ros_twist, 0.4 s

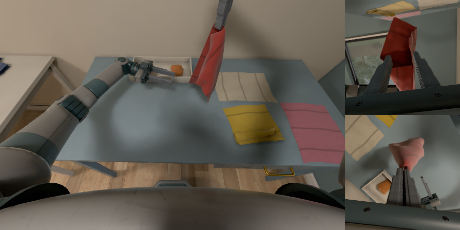R 622 -156 1283, 0 0 -100, -66 75 0, 3. L 655 6 1014, -25 -96 -9, 97 -25 0, 46. Base. Head 0 58. Camera 126 0 1514, 53 0 -85, 0 -100 0

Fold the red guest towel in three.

right_twist: {linear: {x: 0.000, y: -0.002, z: 0.000}, angular: {x: 0.00, y: 0.00, z: 0.00}}
right_gripper: {position: 0.002}
left_twist: {linear: {x: 0.018, y: -0.047, z: -0.021}, angular: {x: 0.01, y: 0.01, z: 0.03}}
left_gripper: {position: 0.046}
cmd_vel: {linear: {x: 0.000, y: 0.000}, angular: {z: 0.000}}
head: {pan: 0.00, tilt: 0.00}
